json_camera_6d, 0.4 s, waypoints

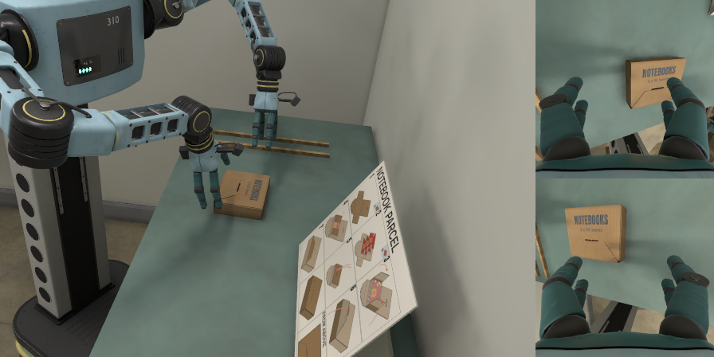R -124 7 1212, 15 62 77, -9 79 -61, 111, tips 18 -64 131, 19 63 131, -19 63 131, -19 -63 131. L -9 -109 1424, -6 97 24, -12 23 -96, 110, tips 19 63 131, 19 -63 131, -19 -63 131, -19 64 131. Base. Camera 801, 9 -84 -54
{"right": {"position": [-0.124, 0.007, 1.212], "rotation": [0.984, -0.023, -0.177, -0.091, 0.788, -0.609], "gripper": 0.111, "thumb": [0.018, -0.064, 0.131], "index": [0.019, 0.063, 0.131], "middle": [-0.019, 0.063, 0.131], "ring": [-0.019, -0.063, 0.131]}, "left": {"position": [-0.009, -0.109, 1.424], "rotation": [0.990, 0.089, -0.106, -0.124, 0.234, -0.964], "gripper": 0.110, "thumb": [0.019, 0.063, 0.131], "index": [0.019, -0.063, 0.131], "middle": [-0.019, -0.063, 0.131], "ring": [-0.019, 0.064, 0.131]}, "base": [0.000, 0.000, 0.000]}

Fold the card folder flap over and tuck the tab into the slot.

{"done": true}
